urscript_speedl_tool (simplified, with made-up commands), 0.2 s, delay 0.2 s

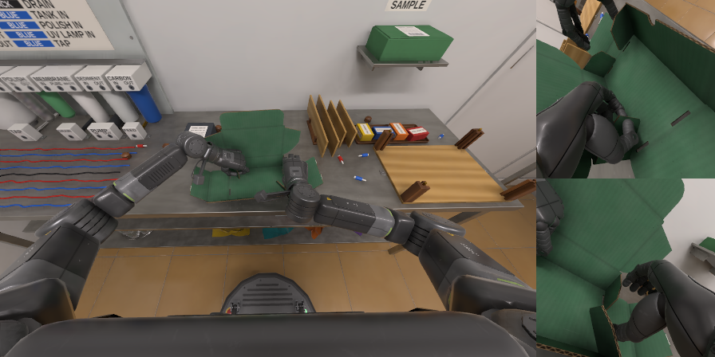R 67 502 390, 0 88 47, 0 -47 88, 63, tips 16 7 125, 21 86 125, 4 86 125, -13 86 121, -27 89 109. L -118 549 429, -1 96 26, -100 0 -6, 0, tips 23 -40 105, 19 -56 108, 7 -45 62, -10 -43 56, -22 -42 51. Base. Head -1 51. Camera 575, 0 80 59, 100 0 0

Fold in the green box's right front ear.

right: speedl(in_tool([-0.124, 0.081, -0.070, 0.69, 0.01, -0.03]), a=5)
right: rq_move(96)
right: set_thumb([-0.001, 0.013, 0.000])
right: set_index([0.000, -0.013, 0.000])
right: set_middle([-0.004, -0.006, 0.000])
right: set_ring([-0.004, -0.012, 0.000])
right: set_little([0.000, -0.015, 0.000])
left: speedl(in_tool([0.000, 0.000, 0.000, 0.00, 0.00, 0.00]), a=5)
left: rq_move(255)
left: set_thumb([0.000, 0.000, 0.000])
left: set_index([0.000, 0.000, 0.000])
left: set_middle([0.000, 0.000, 0.000])
left: set_ring([0.000, 0.000, 0.000])
left: set_little([0.000, 0.000, 0.000])
set_base([0.000, 0.000, 0.00])
set_head([0.00, 0.00])
